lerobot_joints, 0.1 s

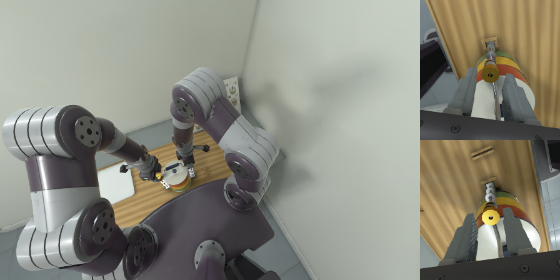R joints -25 12 36 118 0 15 -53, 313 -72 217, 0 0 -100, -98 20 0, 36. L joints -19 18 26 124 1 13 -98, 319 97 218, -1 0 -100, 90 -44 -1, 36. Torso joints 833. Base. Camera 4 -31 895, 47 -24 -85, -45 -89 0
{"right_j1.pos": -25.1, "right_j2.pos": 11.8, "right_j3.pos": 35.6, "right_j4.pos": 117.6, "right_j5.pos": -0.5, "right_j6.pos": 15.0, "right_j7.pos": -52.7, "right_grip.pos": 39, "left_j1.pos": -19.3, "left_j2.pos": 17.6, "left_j3.pos": 25.9, "left_j4.pos": 124.2, "left_j5.pos": 1.5, "left_j6.pos": 12.6, "left_j7.pos": -98.1, "left_grip.pos": 39, "t1.pos": 833.0, "forward.pos": 0.0, "left.pos": 0.0, "turn_left.pos": 0.0}

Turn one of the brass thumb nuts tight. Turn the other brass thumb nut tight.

{"right_j1.pos": -20.9, "right_j2.pos": 5.9, "right_j3.pos": 32.8, "right_j4.pos": 121.2, "right_j5.pos": -0.4, "right_j6.pos": 20.0, "right_j7.pos": -57.0, "right_grip.pos": 39, "left_j1.pos": -14.9, "left_j2.pos": 12.1, "left_j3.pos": 23.2, "left_j4.pos": 126.9, "left_j5.pos": 0.9, "left_j6.pos": 18.3, "left_j7.pos": -101.9, "left_grip.pos": 39, "t1.pos": 833.0, "forward.pos": -0.1, "left.pos": 0.1, "turn_left.pos": 0.0}
